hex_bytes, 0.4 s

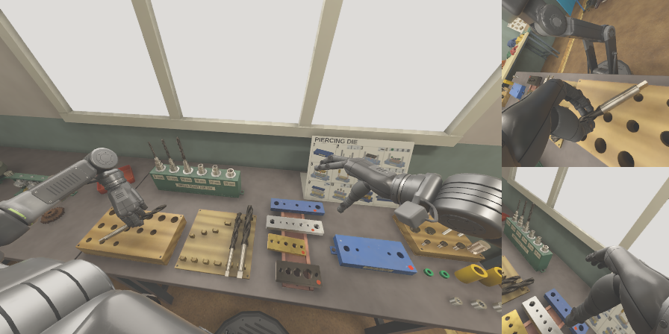R 206 323 294, -35 88 33, -32 -44 84, 96, tips 15 -12 123, 21 106 124, 4 106 125, -13 107 122, -28 104 102. L -395 520 319, 4 100 7, -63 -3 78, 11, tips 15 -33 124, 24 -59 126, 7 -60 125, -10 -43 56, -22 -41 51. Base. Head 21 41. Camera 626, 0 66 76, 100 0 0

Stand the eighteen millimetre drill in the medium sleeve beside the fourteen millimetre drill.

8047FD7FD80080080000080080080080080080080080080080080080080080080068180A5B86FC5766FCFFF800800800800800800800800800800800800800800800800800800800800
